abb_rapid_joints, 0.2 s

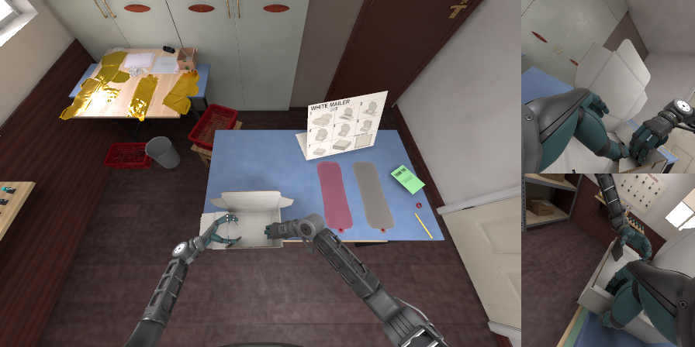R joints -4 27 -35 103 52 -63 -62, 315 -76 808, 0 0 -100, 1 100 0, 34, tips 15 24 124, 21 72 125, 4 74 124, -12 73 121. L joints -20 13 -5 77 126 -61 -62, 332 114 851, -1 -98 -20, -94 8 -32, 72, tips 25 -6 125, 21 -93 125, 4 -93 125, -11 -94 121. Torso joints 496. Base. Head 0 64. Camera 222 0 1639, 44 0 -90, 0 -100 0
T_ROB_R: MoveAbsJ [-4.1,26.9,-34.8,102.7,51.8,-63.0,-62.3], vmax, fine, tool0;
T_ROB_R: g_MoveTo 33.6;
T_ROB_R: Set_thumb [15.1,24.1,123.6];
T_ROB_R: Set_index [21.0,71.7,124.9];
T_ROB_R: Set_middle [4.1,73.7,124.5];
T_ROB_R: Set_ring [-11.9,73.0,121.1];
T_ROB_L: MoveAbsJ [-19.7,13.4,-5.2,77.2,126.5,-61.3,-62.0], vmax, fine, tool0;
T_ROB_L: g_MoveTo 72.2;
T_ROB_L: Set_thumb [25.5,-5.8,125.3];
T_ROB_L: Set_index [20.6,-92.8,125.0];
T_ROB_L: Set_middle [4.0,-93.1,125.4];
T_ROB_L: Set_ring [-10.6,-93.6,121.3];
Set_torso [496.0];
Set_base [0.0,0.0,0.0];
Set_head [-0.1,63.9];

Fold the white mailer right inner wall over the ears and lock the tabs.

T_ROB_R: MoveAbsJ [-4.2,26.9,-34.9,102.6,52.0,-62.8,-62.5], vmax, fine, tool0;
T_ROB_R: g_MoveTo 16.5;
T_ROB_R: Set_thumb [16.1,36.1,121.6];
T_ROB_R: Set_index [21.0,66.7,123.9];
T_ROB_R: Set_middle [4.1,71.7,125.0];
T_ROB_R: Set_ring [-11.9,72.0,121.1];
T_ROB_L: MoveAbsJ [-19.6,13.1,-5.0,76.3,126.6,-61.7,-63.0], vmax, fine, tool0;
T_ROB_L: g_MoveTo 76.5;
T_ROB_L: Set_thumb [14.8,-1.6,125.2];
T_ROB_L: Set_index [20.5,-92.9,125.0];
T_ROB_L: Set_middle [3.9,-93.0,125.5];
T_ROB_L: Set_ring [-12.5,-93.6,121.4];
Set_base [0.0,0.1,0.0];
